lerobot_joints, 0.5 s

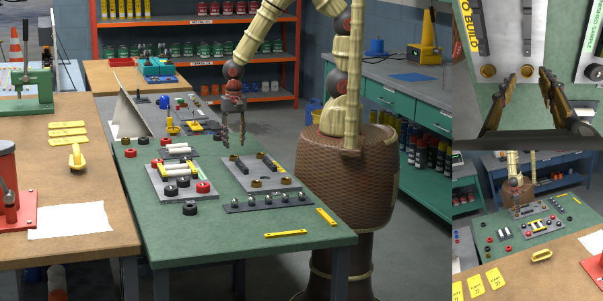R joints -13 -2 39 113 0 31 68, 427 91 90, 0 -1 -100, 82 57 -1, 49. Torso joints 248. Base. Camera -249 2412 832, 28 -91 -31, -96 -29 0
{"j1.pos": -12.5, "j2.pos": -2.3, "j3.pos": 38.7, "j4.pos": 112.6, "j5.pos": -0.3, "j6.pos": 31.1, "j7.pos": 68.2, "grip.pos": 37, "t1.pos": 247.9, "forward.pos": 0.0, "left.pos": 0.0, "turn_left.pos": 0.0}

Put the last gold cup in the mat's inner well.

{"j1.pos": -12.6, "j2.pos": -2.2, "j3.pos": 38.7, "j4.pos": 112.5, "j5.pos": -0.3, "j6.pos": 31.1, "j7.pos": 68.4, "grip.pos": 37, "t1.pos": 247.9, "forward.pos": 30.7, "left.pos": -75.7, "turn_left.pos": 13.6}
